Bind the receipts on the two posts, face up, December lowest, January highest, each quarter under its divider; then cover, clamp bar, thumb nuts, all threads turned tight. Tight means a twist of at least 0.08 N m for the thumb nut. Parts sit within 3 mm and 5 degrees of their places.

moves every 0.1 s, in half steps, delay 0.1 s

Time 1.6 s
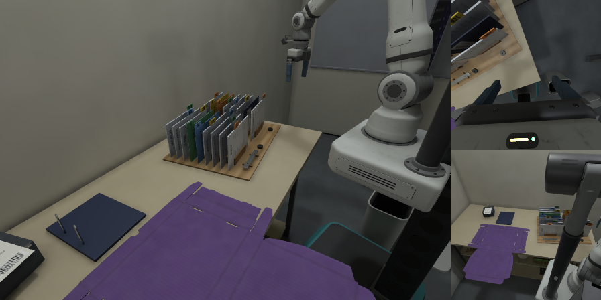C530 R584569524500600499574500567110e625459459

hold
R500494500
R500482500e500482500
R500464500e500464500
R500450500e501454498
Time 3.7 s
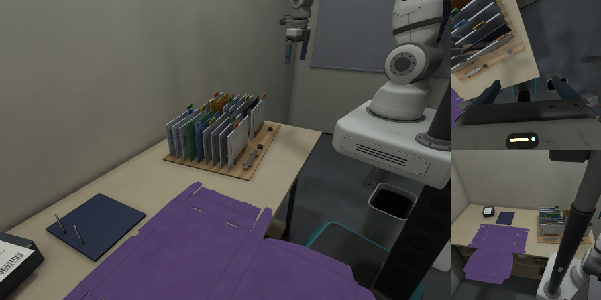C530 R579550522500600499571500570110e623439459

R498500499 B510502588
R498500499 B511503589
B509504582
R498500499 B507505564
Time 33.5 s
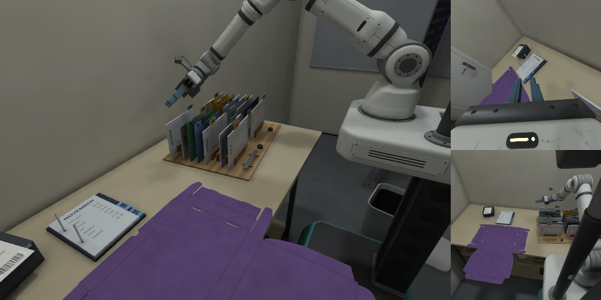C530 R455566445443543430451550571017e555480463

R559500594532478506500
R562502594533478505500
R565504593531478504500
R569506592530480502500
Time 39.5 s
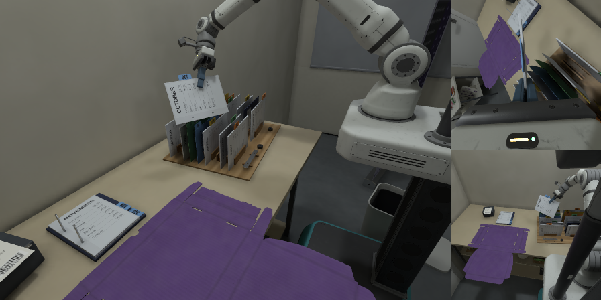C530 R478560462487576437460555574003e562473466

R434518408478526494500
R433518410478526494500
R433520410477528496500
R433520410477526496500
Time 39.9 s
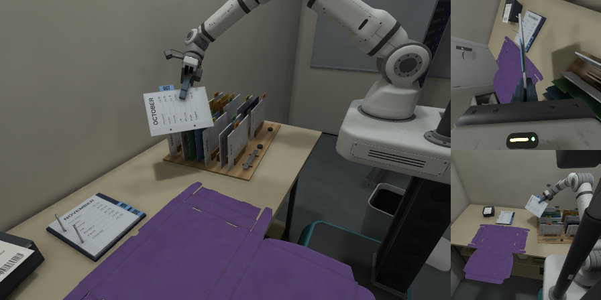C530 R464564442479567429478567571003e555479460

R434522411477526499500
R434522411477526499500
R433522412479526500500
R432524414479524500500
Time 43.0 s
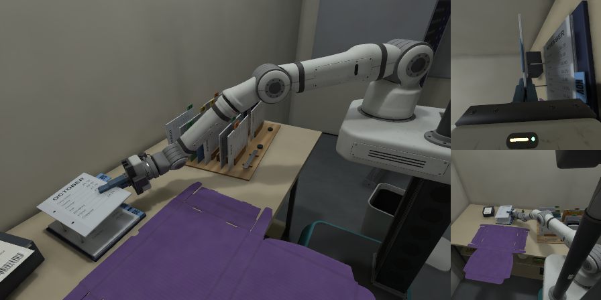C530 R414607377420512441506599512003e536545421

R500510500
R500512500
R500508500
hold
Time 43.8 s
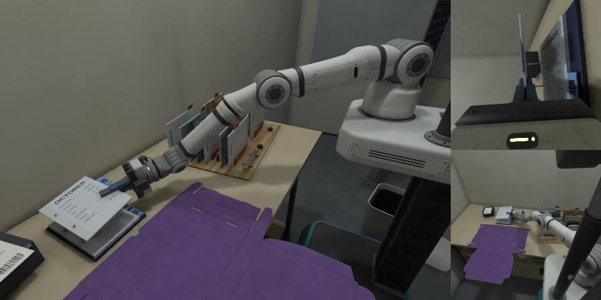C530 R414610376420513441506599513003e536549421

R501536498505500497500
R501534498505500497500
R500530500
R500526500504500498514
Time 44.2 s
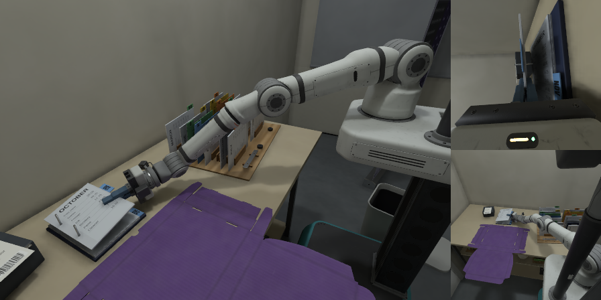C530 R414618376421517442509598517003e537555421

R500516500
hold
R500498500
R504498501
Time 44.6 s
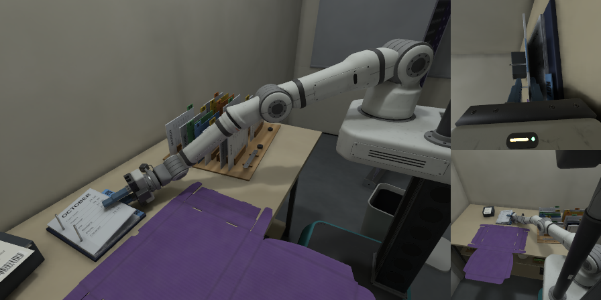C530 R414621376421519442510598518017e538559421

R526500510
R552500519
R577498527
R594498532
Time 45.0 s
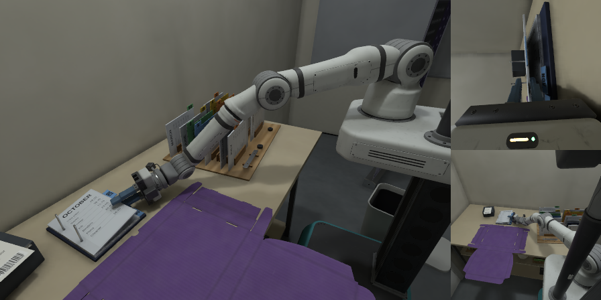C530 R421621379421518442510598518017e536549422

R584496528
R559492520
R532474509507494501500
R514446502516486503500
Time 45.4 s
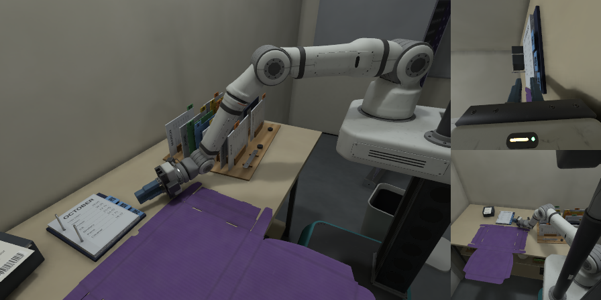C530 R436619384421519442510598518017e535532424

R505418497523478507500
R504406495526474510500
R504400495529472509500
R503398497529472509500
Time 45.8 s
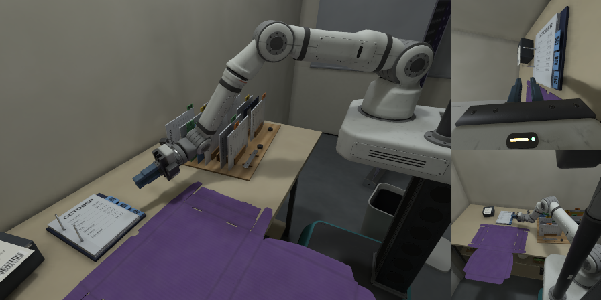C530 R438603384429524434500594535017e536517427

R506400500529472509500
R506402502527472508500
R517412520527474508500
R530426545527474508500
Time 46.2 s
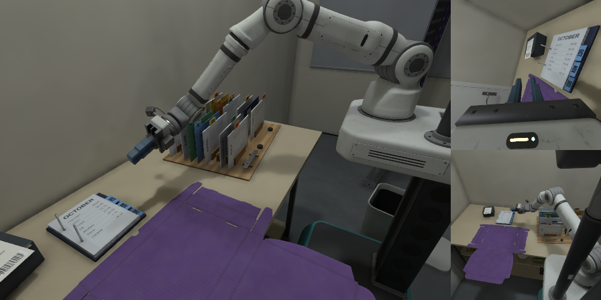C530 R439582384441534427485584552017e541500430

R545446571527474508500
R551462587527474508500
R556478594527474508500
R556486597527472508500
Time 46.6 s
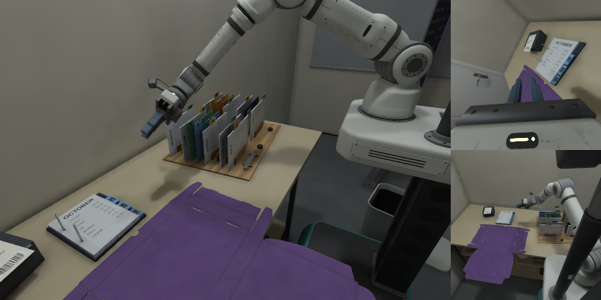C530 R448572399451546425470571563017e547486438

R556492594529472509500
R553496591529472509500
R551500587527472508500
R550506586527472508500
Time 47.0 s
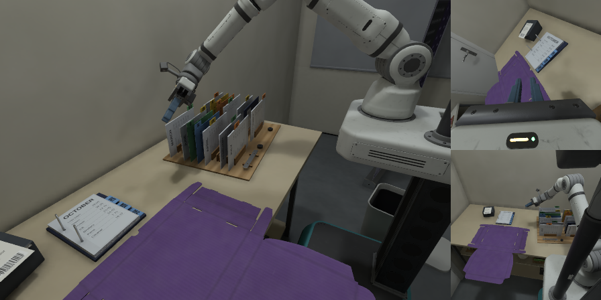C530 R459570419462557427452555568017e552479448

R547508583529472509500
R547510580530472508500
R547512580530474508500
R545516579527474508500
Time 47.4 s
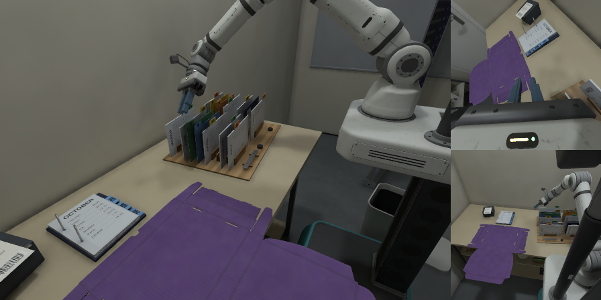C530 R468571436472570434436537567017e556475455

R545518579527472508500
R544518578529472509500
R542518579529474509500
R544520578530474508500
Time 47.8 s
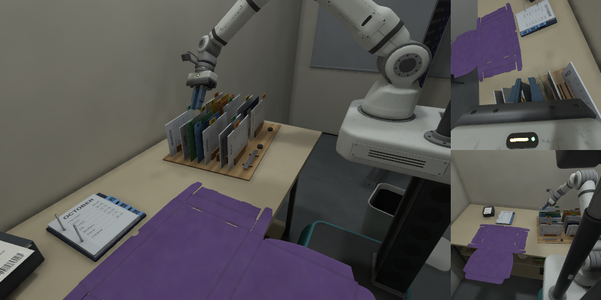C530 R477575452478580444421520558017e560472460

R541524575529474507500
R537524570527474508500
R528528556523480507500
R520532538517484504500
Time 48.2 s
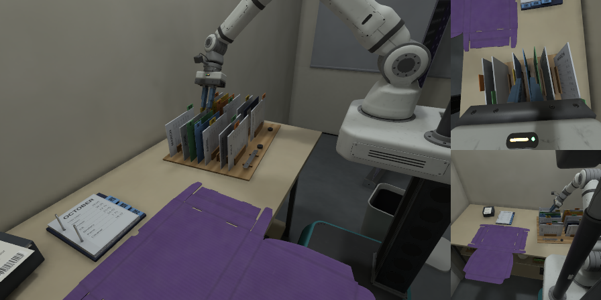C530 R485580468482588457411504545017e563471464

R511526520509490502500
R503512508504496501500
hold
hold
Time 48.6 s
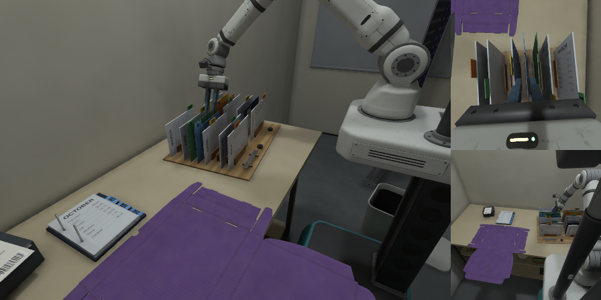C530 R487584472483591461408500540017e563471466

hold
R501526498
R501550498
R501568498
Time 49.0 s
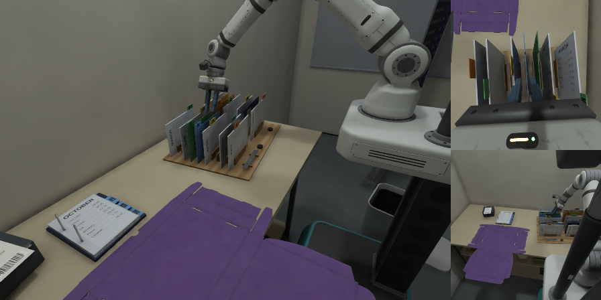C530 R488587471483591461408500540017e563472466

R500568500
R502558501
R500542500
R500522500
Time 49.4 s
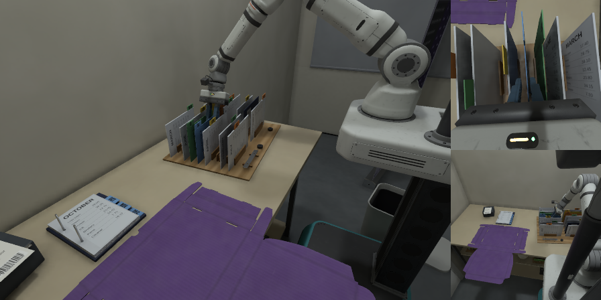C530 R487600471483591461408500540017e558480468

hold
hold
R500500500500500500483
R500500500
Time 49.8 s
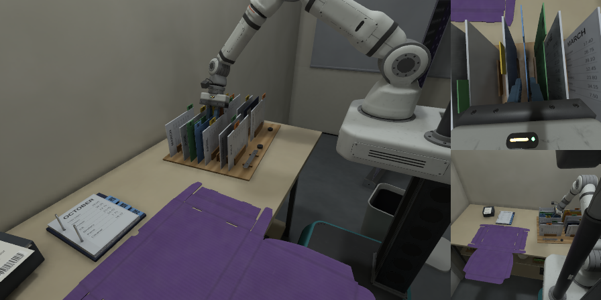C530 R487602471483591461408500540017e557481468

hold
hold
hold
hold
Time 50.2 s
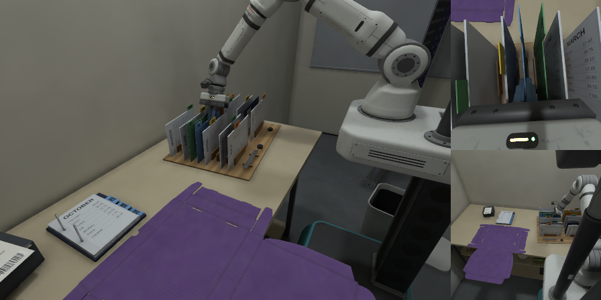C530 R487602471483591461408500540001e557481468

R503494500
R503468500
R503438500
R504408498
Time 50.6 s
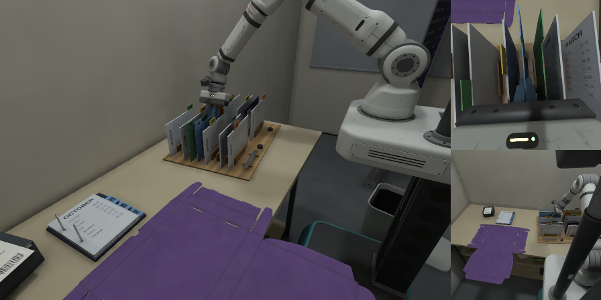C530 R487598472483591461409500540001e558480468

R503396497
R501388498
R497388497498502499500
R492388488498506496500
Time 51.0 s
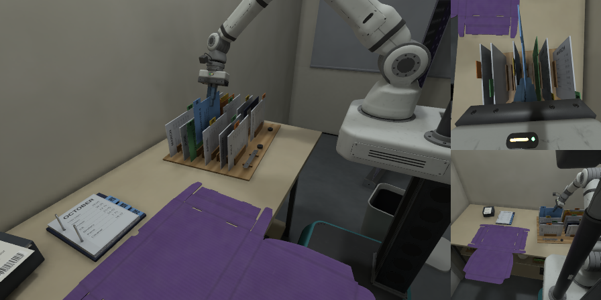C530 R488577471483591461408500540001e565469465

R483398474497510492500
R470428455492518485500
R458460439487524481500
R451484431484528478500
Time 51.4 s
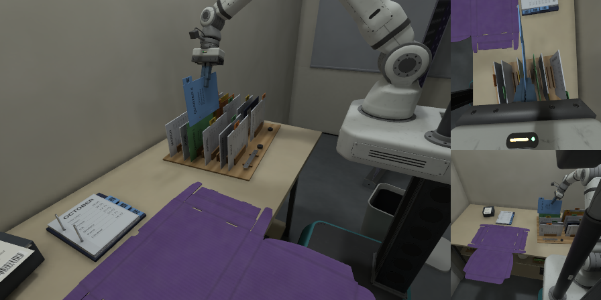C530 R483558465486590460413508549001e570462460

R450494430483530480500
R451498431483530480500
R450500430482528481500
R450500430480528483500
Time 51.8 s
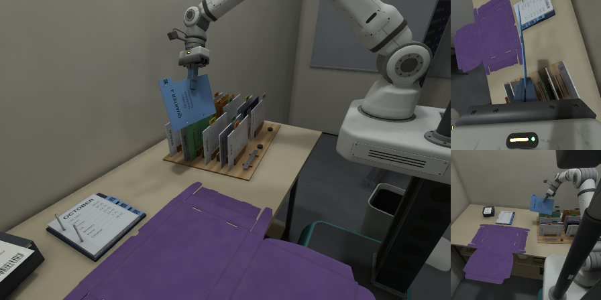C530 R473557450490587452428527564001e562468456

R451502431482530484500
R451502431481530486500
R450502430478530486500
R448504431478530486500
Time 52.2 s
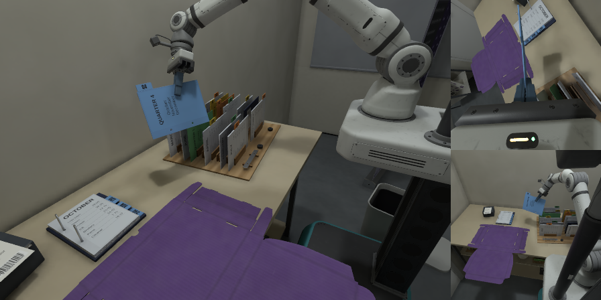C530 R463558435489582443447543573001e555476452

R450506433478528489500
R450508430477528490500
R448510431475530492500
R447512433475530492500
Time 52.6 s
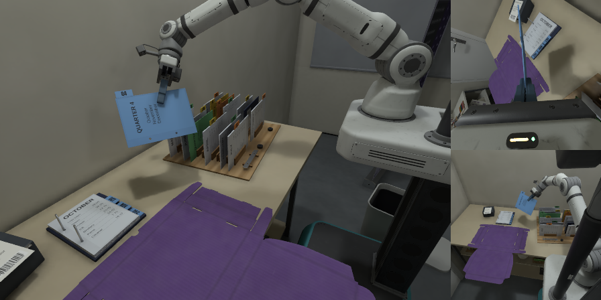C530 R452559421484573434467559573001e549484448

R447512433475530492500
R446514431474530493500
R446516431474530496500
R444520433474530499500
